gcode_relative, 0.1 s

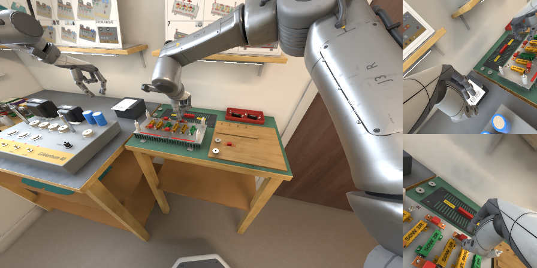R 658 42 87, 0 0 -100, 95 -32 0, 9, tips 16 32 134, 17 69 135, 7 46 75, -11 44 69. L 706 382 189, 0 0 -100, -79 62 0, 21, tips 15 -32 134, 26 -69 136, 7 -70 135, -11 -44 71. Base. Head -5 41. Camera 141 -4 421, 75 -6 -65, -8 -100 0

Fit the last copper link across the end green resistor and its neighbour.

T1 G91 G1 X-10.2 Y-15.5 Z11.2 A0.0 B0.0 C0.0 S5.1
T2 G91 G1 X0.0 Y0.0 Z0.0 A0.0 B0.0 C0.0 S21.6
